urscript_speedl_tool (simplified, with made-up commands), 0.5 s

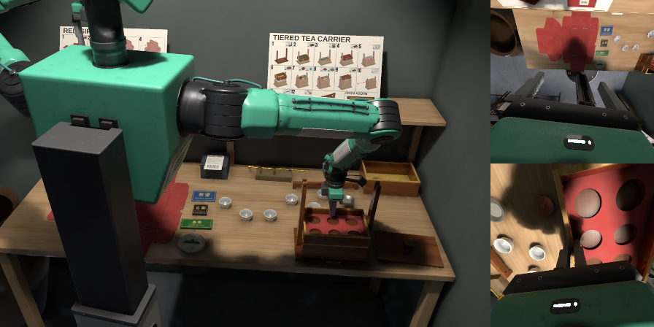R 326 978 1184, 4 100 0, -7 0 -100, 9. L -455 410 1307, 0 100 0, 97 0 -22, 110. Base. Camera 1868, 1 55 84, 100 -1 0

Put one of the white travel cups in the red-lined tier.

right: speedl(in_tool([0.003, 0.000, -0.029, 0.00, 0.00, 0.00]), a=5)
right: rq_move(195)
left: speedl(in_tool([0.000, 0.000, 0.000, 0.00, 0.00, 0.00]), a=5)
left: rq_move(0)
set_base([0.000, 0.000, 0.000])
